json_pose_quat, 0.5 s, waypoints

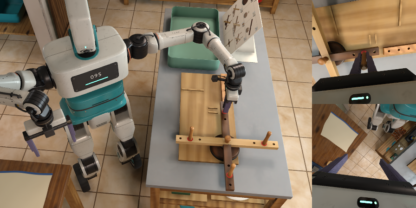R 364 -248 1164, 0 0 -100, 0 100 0, 128. L 393 542 958, 0 0 -100, -86 52 0, 17. Base. Camera 1088 -214 2225, -54 29 -79, 46 89 1
{"right": {"position": [0.364, -0.248, 1.164], "rotation": [0.000, 0.001, 1.000, 0.000], "gripper": 0.128}, "left": {"position": [0.393, 0.542, 0.958], "rotation": [0.000, 0.491, -0.871, -0.001], "gripper": 0.017}, "base": [0.000, 0.000, 0.000]}

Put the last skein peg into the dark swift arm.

{"right": {"position": [0.364, -0.249, 1.164]}, "left": {"position": [0.392, 0.542, 0.947], "rotation": [-0.001, 0.488, -0.873, -0.001], "gripper": 0.000}, "base": [-0.001, 0.000, 0.000]}
